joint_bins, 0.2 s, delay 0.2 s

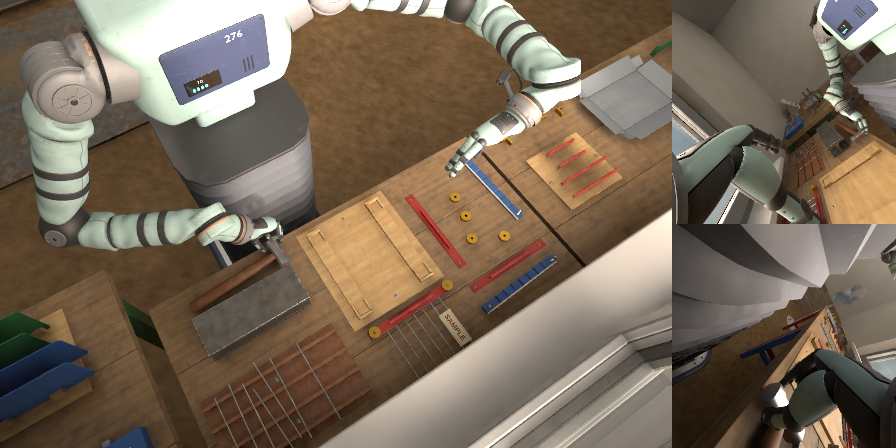R joints 13 36 -52 120 55 -66 -23, 276 -48 19, 26 2 -97, -9 100 0, 19, tips 13 17 105, 12 59 106, 5 37 53. L joints 26 71 -10 92 159 -93 -40, 437 313 293, 1 -44 -90, -16 89 -43, 81, tips 13 11 103, 18 -86 105, 3 -90 105. Torso joints 261. Base. Camera 708 -135 1001, -37 22 -90, 52 85 0

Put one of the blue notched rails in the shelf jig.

128 128 128 128 128 128 128 91 127 129 128 128 128 128 128 128 131 128 128 128 128 128 128 128 255 128 128 128 128 128 128 128 128 128 128 128 128 128
